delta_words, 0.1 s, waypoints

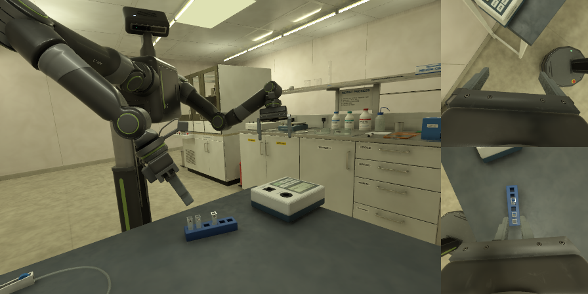R -93 199 494, 47 88 6, 29 -9 -95, 24. L 217 123 913, -8 92 -39, -93 7 36, 110. Camera 299, -1 17 99, 100 6 0

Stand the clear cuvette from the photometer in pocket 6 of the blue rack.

R left 1 down 1 near 1 tipaway 1 L left 1 up 1 near 1 tipaway 0
